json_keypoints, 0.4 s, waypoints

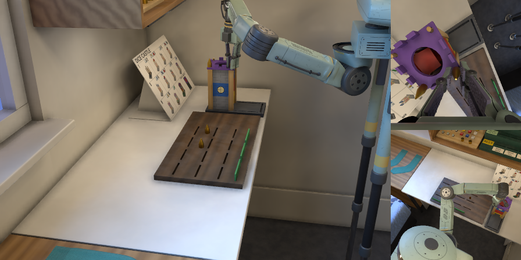R 666 -193 227, 1 -1 -100, -86 50 -1, 16. Base. Camera 410 1566 770, 21 -88 -43, -98 -22 -3
{"arm": {"points": [664.8, -192.5, 347.2, 682.0, -202.5, 227.5, 650.5, -184.1, 227.0]}, "base": [0.0, 0.0, 0.000]}

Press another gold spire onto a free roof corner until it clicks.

{"arm": {"points": [666.5, -192.9, 349.2, 686.3, -205.3, 229.2, 646.2, -181.3, 229.2]}, "base": [0.3, 0.3, 0.000]}
